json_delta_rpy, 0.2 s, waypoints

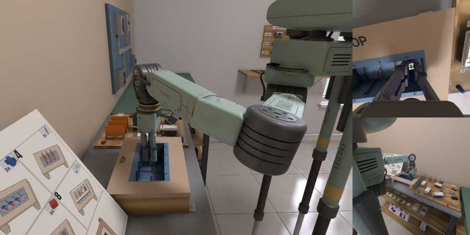R 628 -56 39, 0 0 -100, -35 -94 0, 11. Base. Camera 700 553 405, -23 -90 -37, -97 23 2

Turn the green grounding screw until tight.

{"arm": {"position": {"x": -1.0, "y": 5.8, "z": -0.1}, "rotation": {"roll": 0.0, "pitch": -0.3, "yaw": 57.1}, "grip": 0.11}, "base": {"forward": 0.4, "left": -0.8, "turn_left": 0.0}}
